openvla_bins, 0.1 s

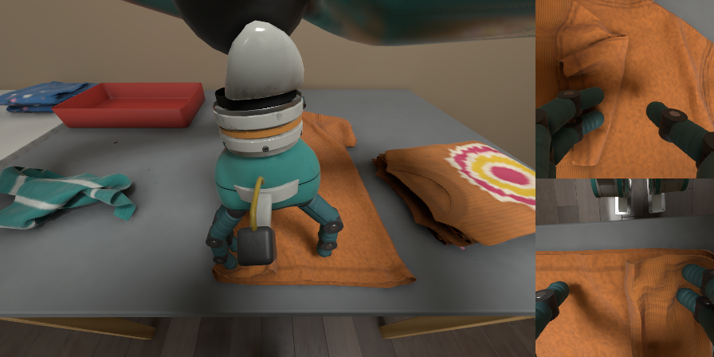R 10 87 222, 10 80 59, -99 8 7, 96, tips 0 -58 146, 12 57 146, -12 53 147. L 28 -139 429, 20 29 93, 97 -19 -15, 37, tips 0 28 145, 12 -26 147, -12 -26 147. Base. Head 0 45. Camera 1046, 0 -71 -71

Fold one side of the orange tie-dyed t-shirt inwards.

127 128 128 128 128 128 195 128 128 128 128 128 128 128 129 127 128 128 128 128 128 128 75 128 128 128 128 128 128 128 128 128 128 128 128 128 128
